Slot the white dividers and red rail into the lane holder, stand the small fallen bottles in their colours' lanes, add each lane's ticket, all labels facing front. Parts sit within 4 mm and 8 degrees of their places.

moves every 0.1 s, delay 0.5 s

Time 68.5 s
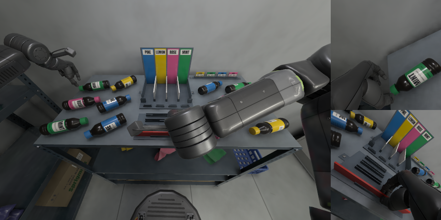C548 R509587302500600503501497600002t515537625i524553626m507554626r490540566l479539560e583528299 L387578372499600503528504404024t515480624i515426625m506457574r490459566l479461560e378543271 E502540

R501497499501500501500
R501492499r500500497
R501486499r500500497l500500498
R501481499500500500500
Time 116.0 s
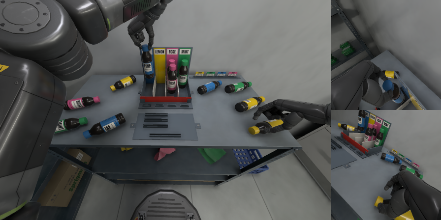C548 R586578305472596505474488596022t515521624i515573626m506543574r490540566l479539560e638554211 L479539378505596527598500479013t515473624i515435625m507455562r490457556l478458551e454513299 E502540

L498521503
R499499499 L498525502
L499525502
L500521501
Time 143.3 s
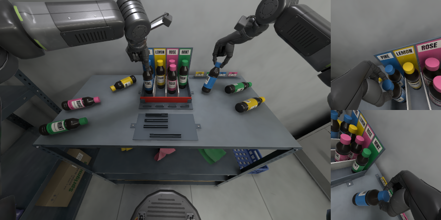C548 R562556374500600500450500587012t515528624i515565626m506545562r490542556l478542551e606534288 L479557369511599511543505410012t515472624i515434625m506455563r490457556l478458551e419513294 E502540

R498497499
hold
hold
hold
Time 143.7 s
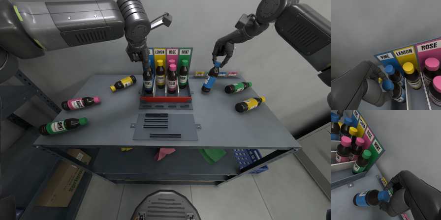C548 R562556374500600500450500587012t515528624i515565626m506545562r489542556l478542551e606534288 L479557369511599511543505410012t515472624i515434625m506455563r490457556l478458551e419513294 E502540

R497490497 L499502499t500489497i502512497
R495480495500498499500 Lt500496499i501504499
R489469488501494499500 Lt500501500i500499500
R482466481501489498500 Lt500501500i500499500
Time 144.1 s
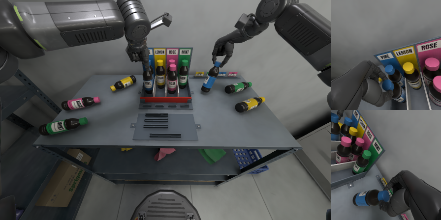C548 R562556374500600500450500587012t515528624i515565626m506545562r489542556l478542551e606534288 L479557369511599511543505410012t515472624i515434625m506455563r490457556l478458551e419513294 E502540

R473470470502484497500 Lt500502500i500498500
R467478463503479496500 L499499498t500502500i500498500
R462487456504476496500e506497495 L499489498t500505500i500495500m500501502r500501501l500501501
R461492453504474496500e506498495 L498478499i500496500m500501505r500501502
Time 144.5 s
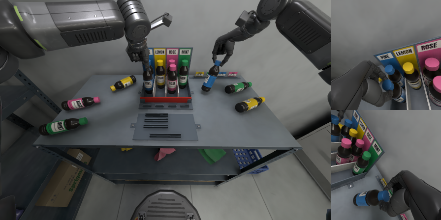C548 R561553374500600500450500587012t515528624i515565626m506545562r489542556l478542551e605533288 L479557369511599511543505410013t515472624i515434625m506455563r490457556l478458551e419513294 E502540

R459494452505474496500 L492471500499498501500m500500506r500502506l501502505
R459495452505474496500 L484474500498496502500m500500506r500501504l501501504
R459497455505474497500 L468493501497493502500m500500506r500502507l501501506
R459497458505473498500 L454515503496491502500m500501505r500501505e481507496
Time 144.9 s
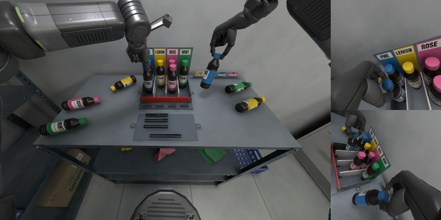C548 R552542363504600504432500573012t515528624i515565626m506545562r489542556l478542551e606529286 L479558369511599510543505410017t515475624i515431626m506455563r490457556l478458551e419513294 E502540

R457497466505473498500 L445532503496489502500m500500502l501501504e475512496
R455497474506473499500 L445534503496489502500m500500502r500500502l500500502
R455497486506473499500 L446534503496490502500l500500501
R454498495506473500500e468501520 L445536503495490503500
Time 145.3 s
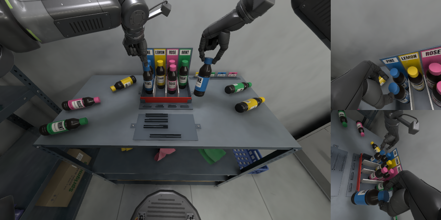C548 R539541348507599512414500551012t515528624i515565626m506545562r489542556l478542551e607529286 L477550369510599509545504411022t515478624i515427626m506455569r490459560l478460555e420510293 E502540

R454498507506474500500e460499522 L446536503495490503500
R453498515506474501500e455502522 L447534503496490502500
R453499522506474502500e447503523 L455529502497492501500
R453498527506473502500e442503519 L466522502497494501500
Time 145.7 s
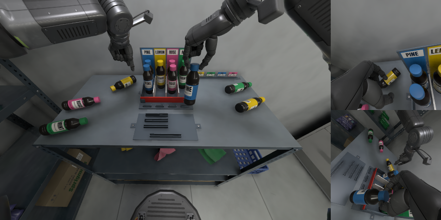C548 R521540334503597522401500514012t515528624i515565626m506545562r489542556l478542551e601530290 L456560371506600505557501418022t515479624i515427626m506456573r490460566l479461559e410515291 E502540

R453498530506473503500e434499516 L481512500
R455498530506475503500e431495509
R463499526505479503500
R473499519505484502500
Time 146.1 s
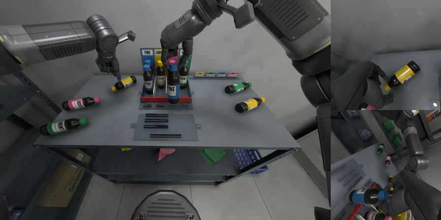C548 R504540338494595529402500480012t515528624i515565626m506545562r489542556l478542551e585530299 L436573372503600499567497426022t515479624i515427626m506456574r490460566l478461559e402522290 E502540

R486499510503491502500
R495498503502496501500
hold
hold
